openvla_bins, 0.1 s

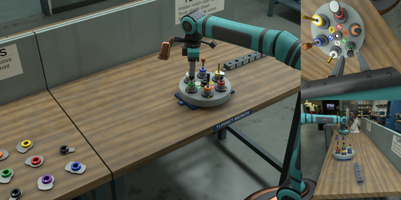R 181 -131 1776, 3 81 59, -3 59 -81, 38. Base. Camera 1102, -3 -81 -59

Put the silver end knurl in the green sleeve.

133 123 113 128 128 128 168 128 128 128
